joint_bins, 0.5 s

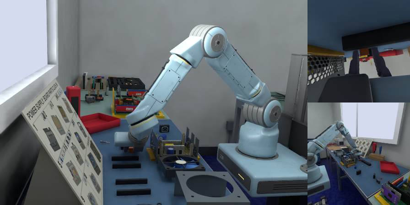R joints -23 46 -4 99 -62 70 -59, 561 56 18, 0 -67 -74, 100 0 0, 29. Torso joints 458. Base. Camera 693 1067 411, -18 -96 -21, -98 17 6

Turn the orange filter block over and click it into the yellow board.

176 110 164 140 174 80 107 102 128 128 128 128
